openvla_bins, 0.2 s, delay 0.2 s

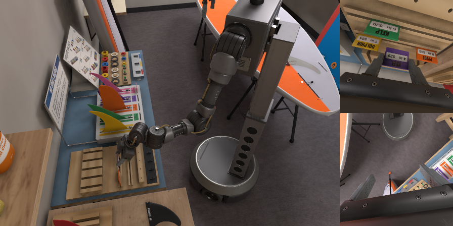R 208 -553 1335, 1 68 73, -46 65 -60, 110. L -251 221 1214, -54 64 54, 17 72 -68, 59. Base. Camera 1105, -1 -68 -73

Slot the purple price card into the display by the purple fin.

128 128 128 128 128 128 255 146 106 145 128 128 128 129 128 128 128
